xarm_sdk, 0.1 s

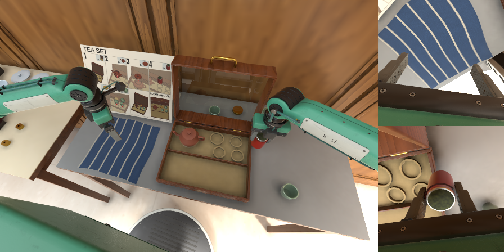R 565 -254 915, -1 0 -100, 11 -99 0, 47. L 420 282 963, -1 -1 -100, -67 -74 1, 110. Base. Camera 193 -109 1507, 49 19 -85, 32 -95 -2
right.set_servo_cartesian([564.8, -253.8, 915.5, -179.9, 0.4, 6.1])
right.set_gripper_position(364)
left.set_servo_cartesian([420.2, 281.9, 963.4, 179.3, 0.0, -42.1])
left.set_gripper_position(850)
base.move(0.0, 0.0, 0.0)

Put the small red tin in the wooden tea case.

right.set_servo_cartesian([567.5, -198.0, 915.6, -179.8, 0.5, 5.7])
right.set_gripper_position(334)
left.set_servo_cartesian([420.2, 281.6, 963.6, 179.3, -0.1, -42.1])
base.move(0.1, 0.2, 0.0)
